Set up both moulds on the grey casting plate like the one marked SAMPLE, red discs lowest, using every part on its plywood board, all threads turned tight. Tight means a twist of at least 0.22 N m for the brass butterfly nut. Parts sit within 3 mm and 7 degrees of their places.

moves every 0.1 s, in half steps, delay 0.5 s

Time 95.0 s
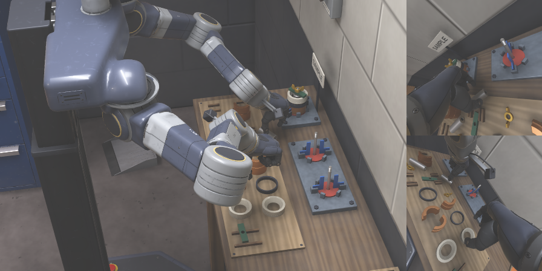C540 R524791566500600500574500567036t515512624i514582626m507544574r490540566l479539559e500708477 L538809628491599510425500434022t514479625i515428625m507456574r490460566l479461560e490758676

L496516504
L497526506
L498532504
L499528501
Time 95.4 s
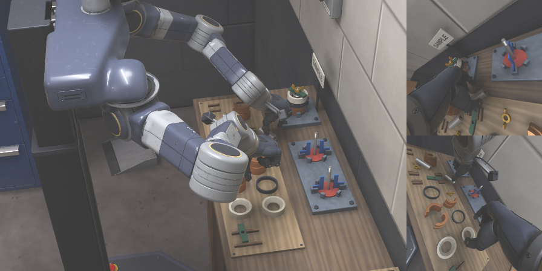C540 R524792566499600500573500568036t515512624i514582626m507544574r490540566l479539559e499708476 L539809628491599510426500433022t514479625i515428625m507456574r490460566l479461560e490758676

L497522500
L497514500
hold
hold
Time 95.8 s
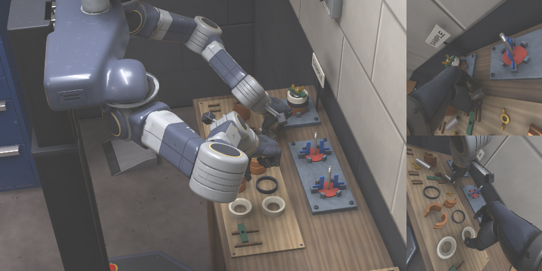C540 R524792566499600500573500568036t515512624i514582626m507544574r490540566l479539559e499708476 L538814629490599510426500433022t514479625i515428625m507456574r490460566l479461560e488760676

Lt501493500i500504501
Li500511501
Lt500493500i500510500
Lt500494499
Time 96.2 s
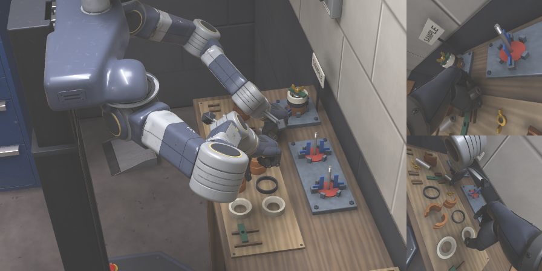C540 R524792566499600500573500568036t515512624i514582626m507544574r490540566l479539559e499708476 L538818629491599510426500433022t514479625i515428625m507456574r490460566l479461560e488762675

Lt500498499i501504499
Lt500494498i501508498m500500499r500500499l500500499
Lt501490497i502513496m500500497r500500497l500500497
Lt501488497i502514496
Li502513496m500500497r500500497l501500497
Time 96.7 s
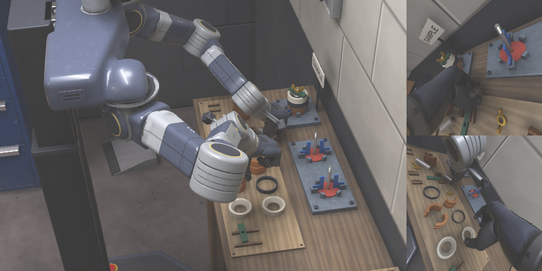C540 R524792566499600500573500568036t515512624i514582626m507544574r490540566l479539559e499708476 L538817629491599510426500433011t515473625i515436626m507456574r490460566l479461560e488762675

Lm500500497r500500497l501499498
Lm500500497l501499498
Lm500500497r500500497l500500498
L499498499
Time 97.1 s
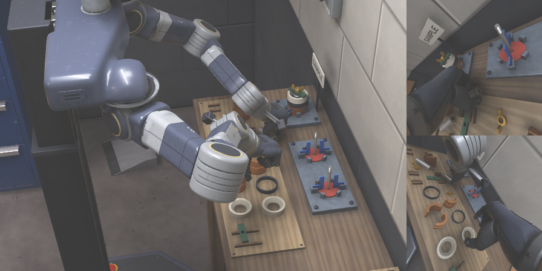C540 R524792566499600500573500568036t515512624i514582626m507544574r490540566l479539559e499708476 L538817629491599510426500433010t515472624i515438626m507456572r490460564l479461558e488762675

L504498493m500500497r500499497l500500498
L512496486
L515496483i502512497m500500497r500499498l500499498
L510496485e516492485
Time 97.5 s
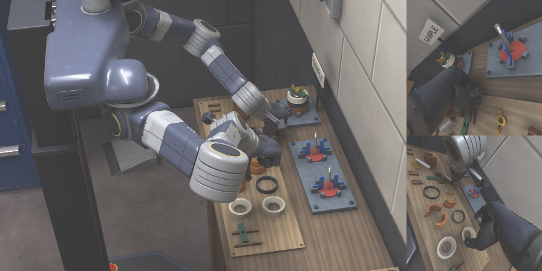C540 R524792566499600500573500568036t515512624i514582626m507544574r490540566l479539559e499708476 L538818629491599510426500433010t515472624i515438626m507456568r490460561l479460555e487762675

L503492494496500496500t502487497m500499498r499499498e506492500
L497486503493500493500
L493484507492500491500m500499498l500499499
L491484508490500493500
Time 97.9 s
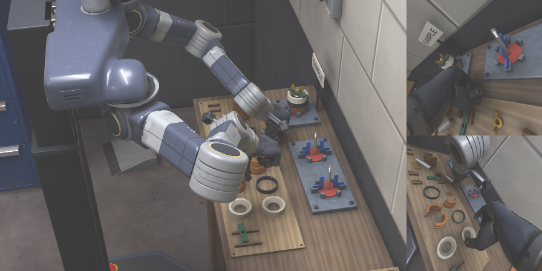C540 R524792566499600500573500568036t515512624i514582626m507544574r490540566l479539559e499708476 L541817626490599511426500433010t515472624i515438626m507456565r490459558l479460552e490761673

L491484508490500493500t501489497r500498499
L491484508492500491500
L490486510492500491500
L490486510490500493500
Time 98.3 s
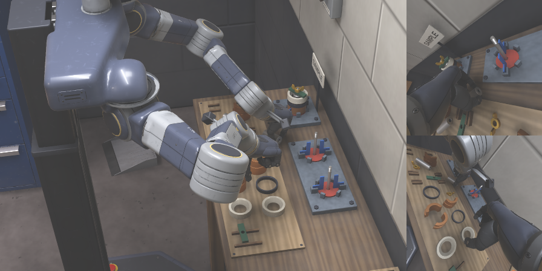C540 R524792566499600500573500568036t515512624i514582626m507544574r490540566l479539559e499708476 L541815626495600507426500433010t516472624i516438626m507455563r490458556l478459551e489761675

L490486510492500494500
L488486511493500493500
L488488511492500491500
L490490512490500493500
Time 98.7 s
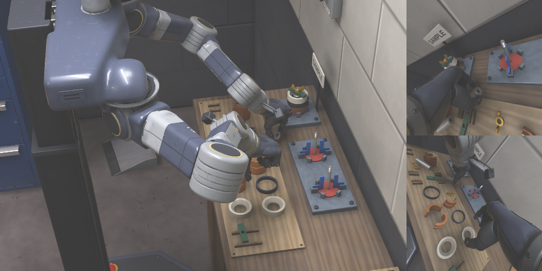C540 R524792566499600500573500568036t515512624i514582626m507544574r490540566l479539559e499708476 L540812627501600500426500433011t516472624i516438626m507455562r490457555l478458551e484761680

L488490514492500494500
L487490512493500493500
L487492512492500491500
L487494512492500491500
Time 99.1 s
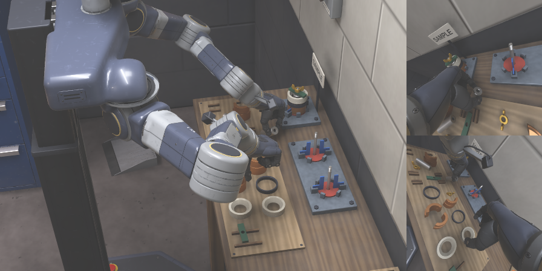C540 R524792566499600500573500568036t515512624i514582626m507544574r490540566l479539559e499708476 L538810629506600493426500433011t516472624i516438626m507455562r490457555l478458551e479762684

L485494514492500491500e470496523
L485496514490500493500
L488496514490500493500
L487498512492500494500
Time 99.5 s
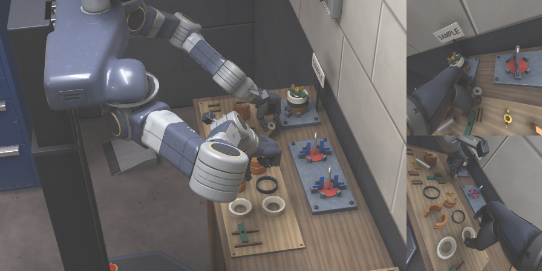C540 R524792566499600500573500568036t515512624i514582626m507544574r490540566l479539559e499708476 L536808632512598487425500433011t516472624i516438626m507455562r490457555l478458551e472763689

L485498514493500493500
L485500514492500491500
L485500514490500493500
L487502512492500494500
